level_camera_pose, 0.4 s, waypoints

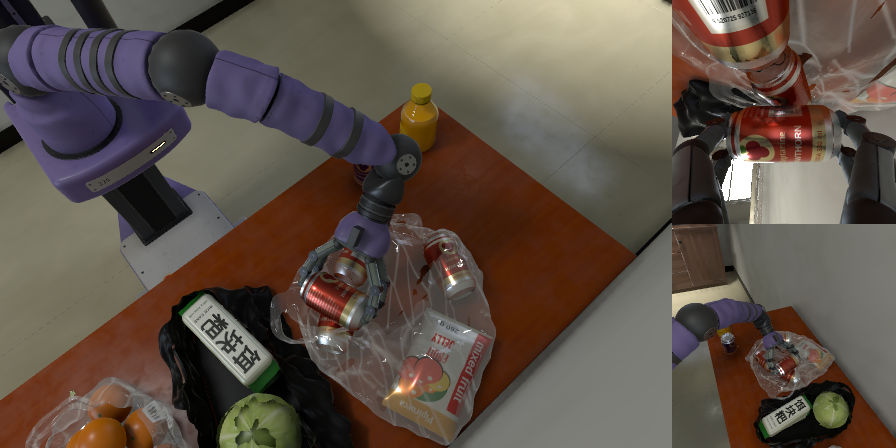R -67 790 296, -42 63 -65, 84 0 -54, 109, tips 18 -62 148, 18 62 147, -18 62 147, -18 -62 147. Camera 1629, -8 87 48, 100 9 0
R483697324458563435584500446109t500500500i500500500m500500500r500500500

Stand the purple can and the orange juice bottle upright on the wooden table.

R483698324458563435584500446094t500533500i500446496m500446496r500554495
